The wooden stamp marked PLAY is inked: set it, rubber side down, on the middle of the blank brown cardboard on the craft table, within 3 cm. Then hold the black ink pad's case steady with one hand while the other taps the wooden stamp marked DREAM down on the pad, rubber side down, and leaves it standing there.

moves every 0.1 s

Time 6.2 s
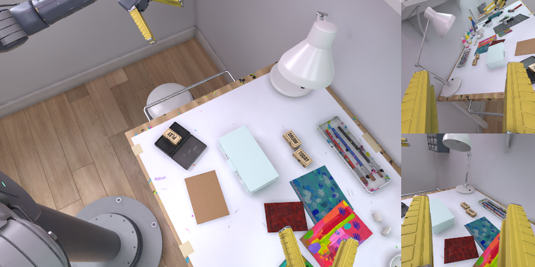C566 R566669265517508598598501483110e476685182 L479659410576513436437542434110e361660404

L500500500500500500489
L500503496500500501500
L499508490500499503478
L498517479500498506500
L498525469500497509473
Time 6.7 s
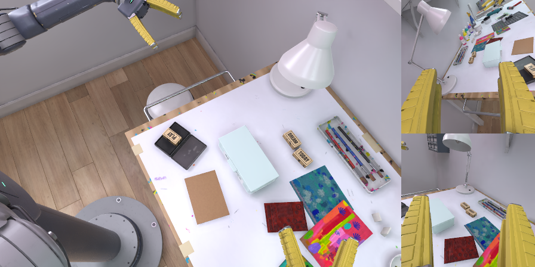C566 R566669265517508598599501483110e476685182 L478664404576518438436538433086e358663403

L498532460500497512500
L497534457499496513486
L496535456499496514500
L496535455500497514487
L497535455500497513500
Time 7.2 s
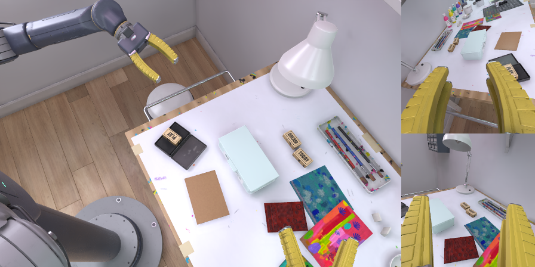C566 R566669265517508598599501483110e476685182 L477682382574536443434522429059e350670398

L497535456500496513500
L497536456499496514500e498512490
L497535456499497514500e502512490
L497534457500497513500e505511490
L497533459500497513500
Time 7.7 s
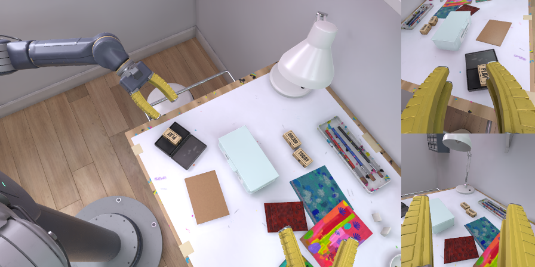C566 R566669265517508598598501483110e476685182 L475699361568551447435508425059e349676393

L497527466500497511500
L498519475500498508500
L498510487500499504500
L500504494
hold
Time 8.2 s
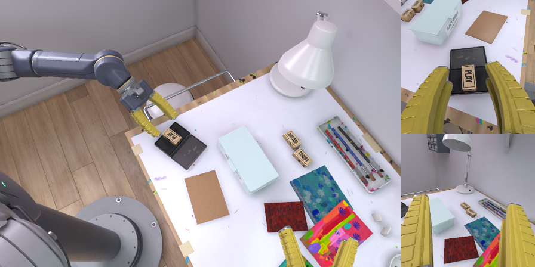C566 R566669265517508598598501483110e476685182 L474707350563558449437500422059e351679390

hold
L500500500
L502504499
L506510496500500501497
L510517493
L513522492
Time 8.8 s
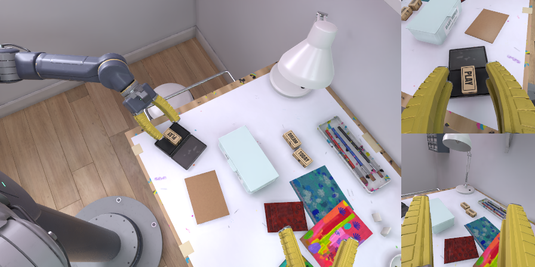C566 R566669265517508598598501483110e476685182 L477711348563559449437500423059e354681389

L512522492
L509520494500499499460
L505514496500499500460
L502509498500500500460
L501503500501500500461
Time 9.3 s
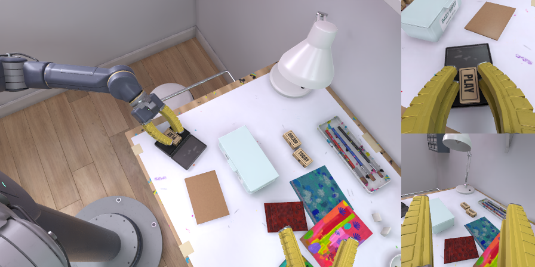C566 R566669265517508598598501483110e476685182 L481720345563558448437500422031e358684384

hold
hold
hold
hold
hold
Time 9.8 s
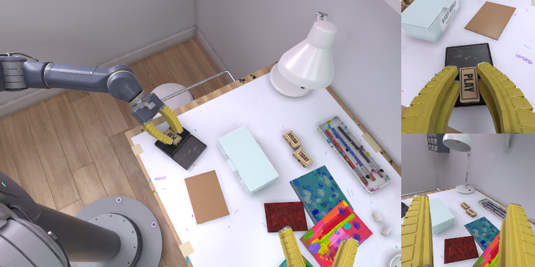C566 R566669265517508598598501483110e476685182 L480719346563559449437500422028e357684384

L501498499
L503492496
L507487488
L512485479500499500500
L518490468500498500500
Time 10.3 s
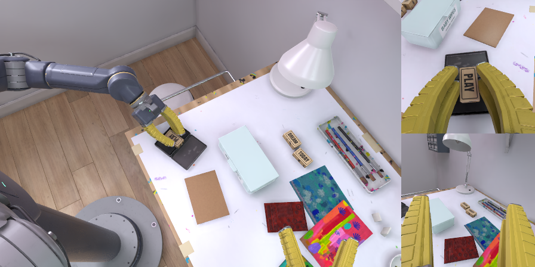C566 R566669265517508598598501483110e476685182 L482716342563559449437500422028e360684384

L524496458500498500500
L526500454500498500500e528515471
L526500453500497500500e528515468
L526501454500497500500
L526501454
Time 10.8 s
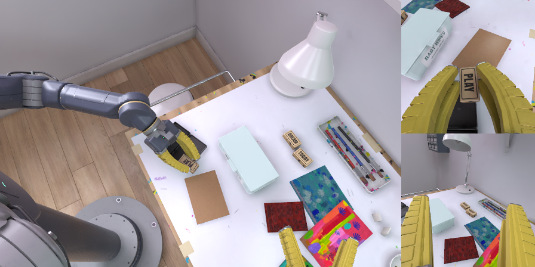C566 R566669265517508598598501483110e476685182 L494714320565559452440500420028e375690370

L525501456500498500500
L523500458500497500500
L517500468
L511500479
L505500491
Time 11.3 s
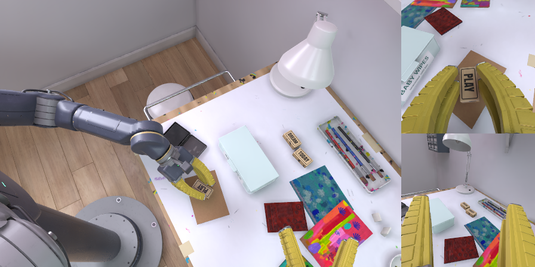C566 R566669265517508598598501483110e476685182 L506715299566559454443500418028e387692356

hold
hold
L500500500
hold
L502505499
L504510497
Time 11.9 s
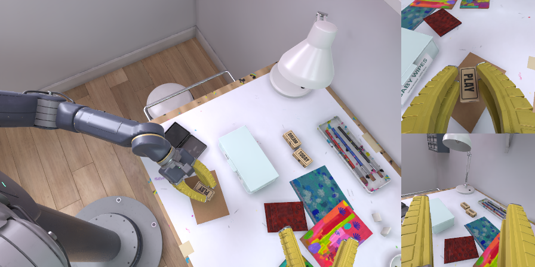C566 R566669265517508598598501483110e476685182 L507715298566559454443500418028e387693355

L505515496
L504517496
L503515499
L501509500
L500503500
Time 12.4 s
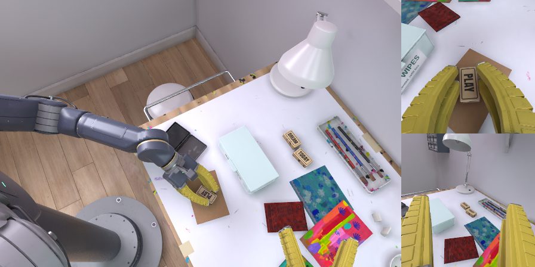C566 R566669265517508598598501483110e476685182 L509722297566559454443500418028e388694352

L500502500500499500500
hold
hold
L500502500500500500528
hold
hold
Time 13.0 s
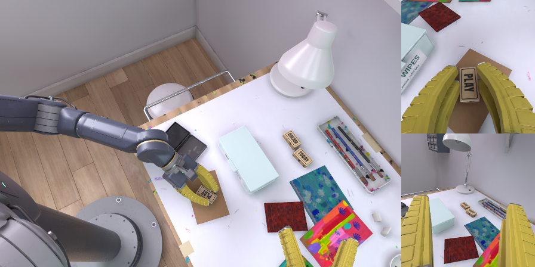C566 R566669265517508598598501483110e476685182 L509722297567558454443500418029e388694352

hold
hold
hold
hold
hold
R501504507499499500492 L498495501
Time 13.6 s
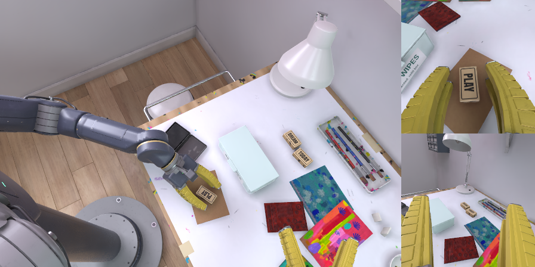C566 R566669265517508598599501483110e476685182 L509723297567559454443500418057e387694352

R503509516497497500483 L496488502
R506515529494494499500 L493479505
R508521539492491498475 L490471508
R509524546490490498500 L486467510
R510526548490490499478 L485467510
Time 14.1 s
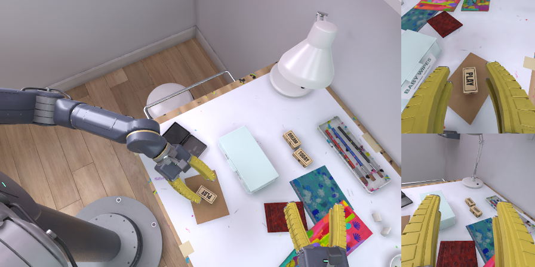C566 R570679283504520598600498497081e489682187 L503709301567559455444500417057e386692358

R510526548489490499500e541489525 L487474509
R510527549489490498492 L491482506
R510527549489490498500 L496491503
R510527548490490498494
R510526548490490499500 L500500499
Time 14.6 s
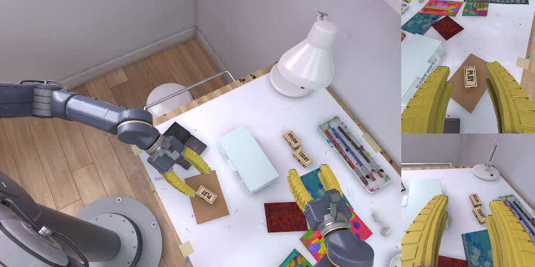C566 R575691306488536593599497514066e511675202 L500703303567559454444500417057e384690363

R510527548489490498500
R510526549489491498500e532488554
R510527548489491498500e528489560
R510525547490491498500e525487563
R510523543491491498500e521484563
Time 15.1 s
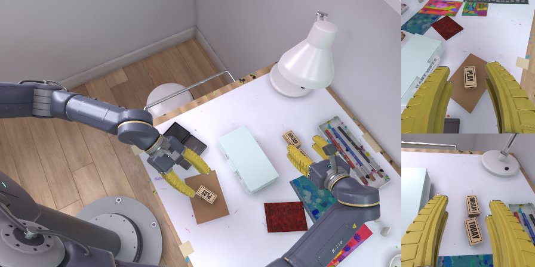C566 R581706333472553580594499534066e528669231 L500703303567559454443500417057e384690363

R507517533492493498500
R504511522494496499500
R502505510
R501502504
R500500501500500499500
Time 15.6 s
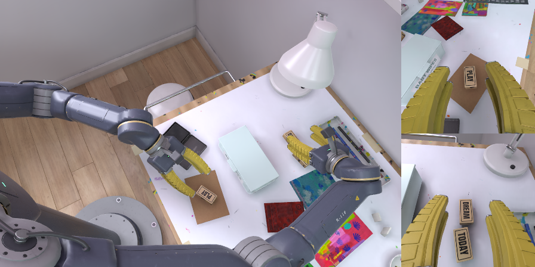C566 R583711341468558575592500539066e532664247 L500703303567559454443500418057e384690363

R500500500
hold
R500501500
R499505503 L500500500
R497510506500500500497
R495518510
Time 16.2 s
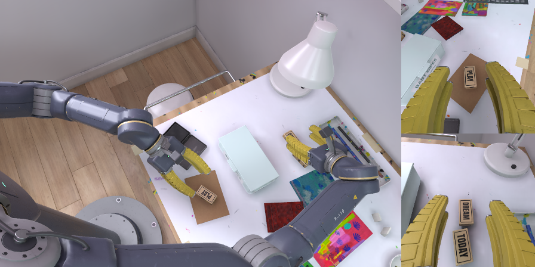C566 R582713342468559575592500539066e532665249 L500703303567559454443500418057e384690363

R494523512500500500493
R493524513
R495520510500500500460
R497514506500500500460
R499509503499500500460
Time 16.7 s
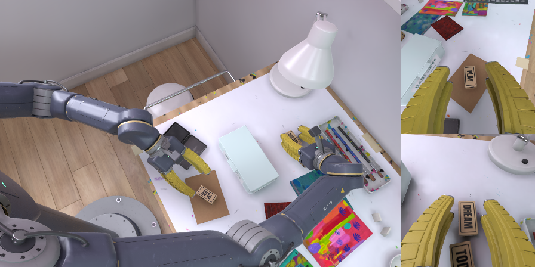C566 R580723347468558575592500539041e529667257 L500703303567559454443500418057e384690363

R500504501499500500460
hold
hold
hold
R499496501 L499500502498499498495
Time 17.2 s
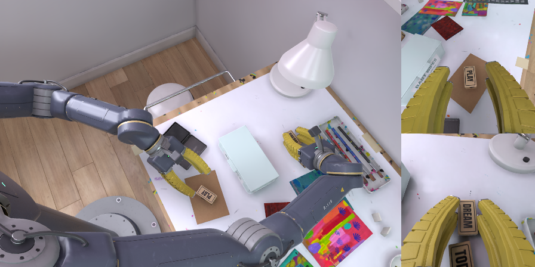C566 R580723347468559574592500540028e530666257 L500703303567559454443500418057e384690363

R497488500 L499501505497499495491
R490476497 L498501508495498491500e477516489
R481469493501499500500 L497501511493497488486
R468466489501498500500e493510457 L495502512491496486500
R459467487501497501500 L495502515490495484493
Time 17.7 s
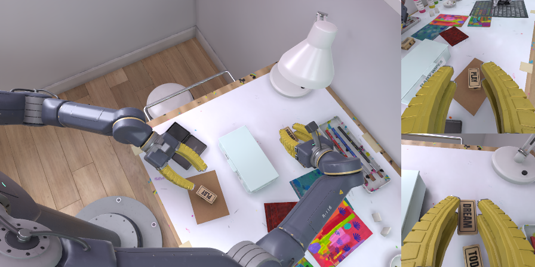C566 R572712345468559574592500540028e528669243 L499703307577542452447500415044e372697359

R453469485501497501500 L494502517491495484500
R451472485501496501500 L494502520492494484489
R450477485500496501500 L493503523492493485500
R451480486500496501500e489505471 L491505525492492485482e474505499
R450483487501496501500 L490505530494491487500e474508491
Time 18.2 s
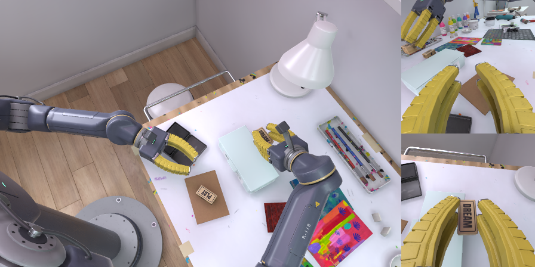C566 R547698338464559572590499545028e523672222 L495704318589512457456500410022e357702357

R448485489501496501500 L488506535495489488484e474513477
R446487490500495501500 L486507541497487492500
R446489492500495501500 L484509545498486496500
R460493494 L489506534500490498500e483502498
R481497497 L495502515500495499500e493496512
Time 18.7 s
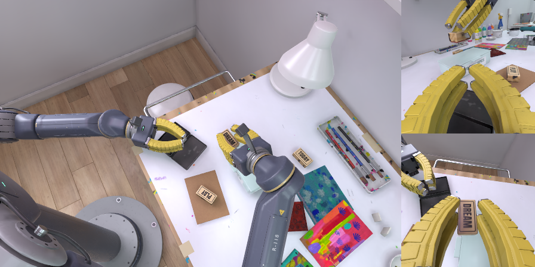C566 R521692333460559570587500550028e517674212 L489708338597499475475500403004e345706350

Le499492520
Le500492519
hold
Le501494513
R494500500500499500500 L499501504500499502495
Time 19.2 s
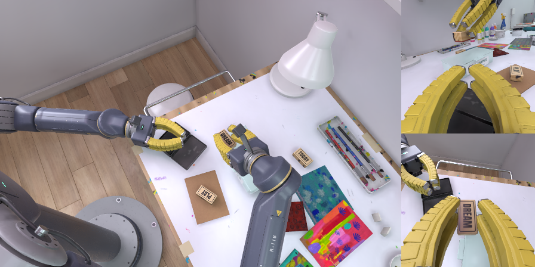C566 R520692333459558570586500551028e517675212 L489708338597499477477500403004e345703358

R473499500500497500500 L494504519501495506500
R453501501500496500500 L489505532502491510500e500456570
R446505504500496500500 L488506534502490512500e507446574
R448510507500495500500 L489508529501491515500e514445564
R450517511500495500500 L491507526501493517500e518446553
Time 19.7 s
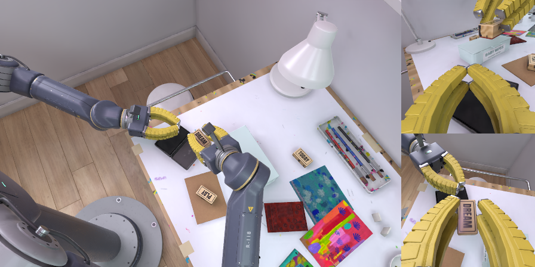C566 R499694335455559567583500556028e512680213 L485711351598516490490500400000e348682388

R452523515500495500500 L492506523501494518500e521448544
R458529517500495501500 L494505519501495519500e525450537
R466532516500496500500 L495505516500496519500e527452530
R475527512500497500500 L495504514500496518500e528454525
R484519507 L495504512500496517500e527458520
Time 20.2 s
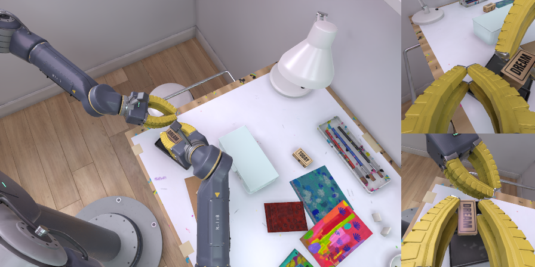C566 R479708343450559564578500562028e503690221 L481713362589545500500500400000e359658405

R493510503500499500500 L496503509500497514500
R497503501 L498502506500498510500
L499501503
hold
hold
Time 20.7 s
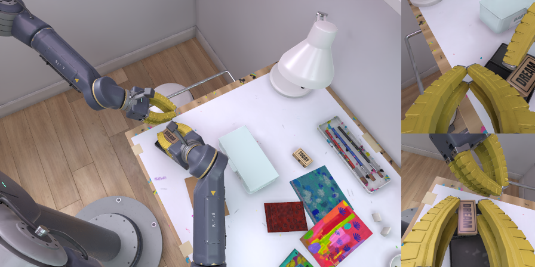C566 R477710344449559563578500563028e502691222 L480714364582558503503500400000e366648409

hold
L503503499
L505506499
L508511499
L508514500
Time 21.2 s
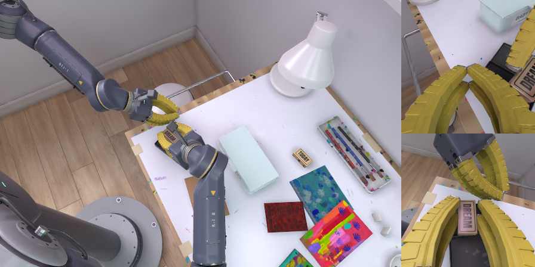C566 R477710344449559563578500563028e502691222 L482718364582558502503500400000e367650408

L507514500
L504511500
L502508500
L501505500
hold
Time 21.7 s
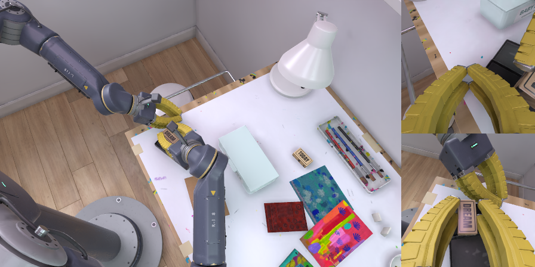C566 R477710344449559563578500563028e502691222 L484722364582558502503500400000e369653406

hold
R499504501
R498509502
R497516504500499500500
R497519505e491507505
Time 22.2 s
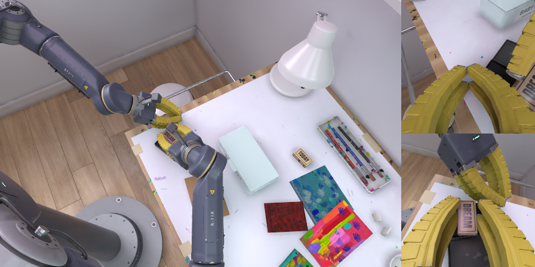C566 R476715345448558563577500564028e500692223 L484722364582558502503500400000e369653406

R498518504
R499515502
R500511501
R500506501
R500503500
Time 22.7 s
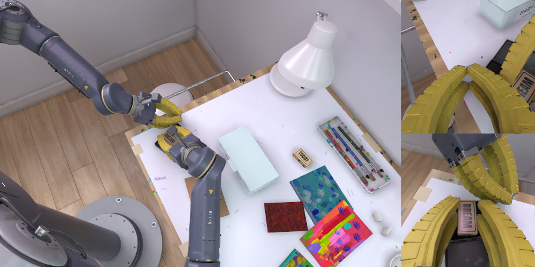C566 R476720346448558563577500564028e498694224 L484722364582558502503500400000e369653406

hold
hold
R500503500500499500520
hold
hold
hold
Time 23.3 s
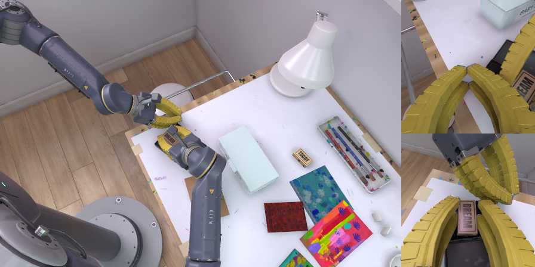C566 R476720346448558562577500564033e498694224 L484722364582558502503500400000e369653406

hold
hold
R500497500
R501493499
R504484496500500500515 L499499500
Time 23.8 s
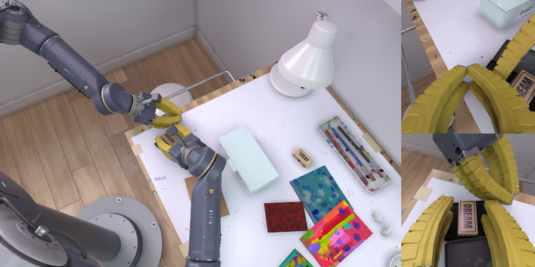C566 R476719346448558562577500564049e498694224 L484722364582558502503500400000e369653406

R509474490 L499494500
R515467483500500500540 L494485500500501500516
R521464475500500500540e518480478 L487474499
R524463471500500500540e518477474 L477467499500500500540
R525464470500500500537e518475473 L468463498500500500540
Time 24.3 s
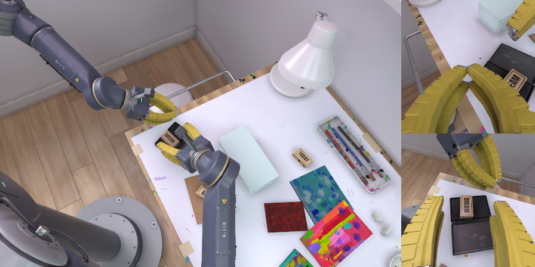C566 R484703336449559562577500564085e507685215 L478712364582558502502500400000e365647410

R521470474500500500525 L462463499500500500540
R516478482 L460465499500500500540
R509488489 L466471499500500500540
R504495496 L476479500500500500540
L486488499499500500534
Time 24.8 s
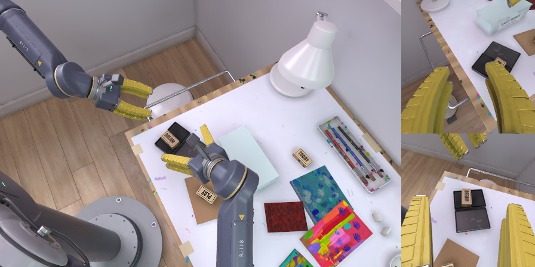C566 R491693327449559563577500564110e512677207 L462697364582558502503500400057e350637416

L494495500
hold
hold
hold
hold
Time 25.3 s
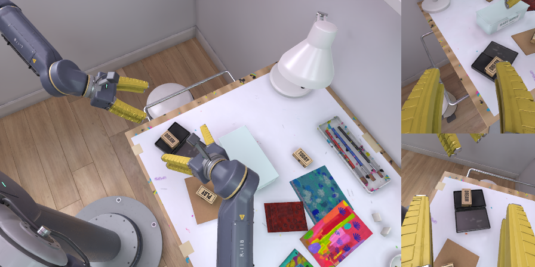C566 R491693327449559562577500564110e512677207 L459695364582558502503500400085e348636417

hold
hold
hold
hold
hold
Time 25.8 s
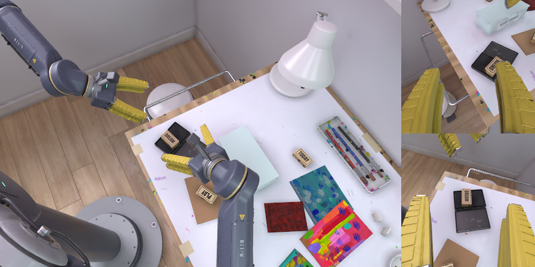C566 R492693327449559562577500564110e512677207 L459695364582558502503500400085e349636417

done
